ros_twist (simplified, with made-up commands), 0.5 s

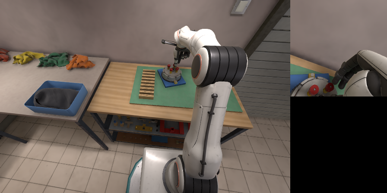R 804 -17 918, 1 -2 -100, 94 -34 1, 23, tips 21 44 177, 33 89 178, 9 89 178, -14 57 94, -30 55 84. Base. Head 5 52. Camera 17 163 1465, 61 5 -79, 9 -100 0

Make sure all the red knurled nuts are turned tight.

twist: {linear: {x: 0.028, y: 0.009, z: 0.000}, angular: {x: 0.00, y: -0.02, z: 0.47}}
gripper: {position: 0.023}
thumb: {thumb_x: 0.000, thumb_y: 0.000, thumb_z: 0.000}
index: {index_x: 0.000, index_y: 0.000, index_z: 0.000}
middle: {middle_x: 0.000, middle_y: 0.000, middle_z: 0.000}
ring: {ring_x: 0.000, ring_y: 0.000, ring_z: 0.000}
little: {little_x: 0.000, little_y: 0.000, little_z: 0.000}
cmd_vel: {linear: {x: 0.000, y: 0.000}, angular: {z: 0.000}}
head: {pan: 0.00, tilt: 0.00}
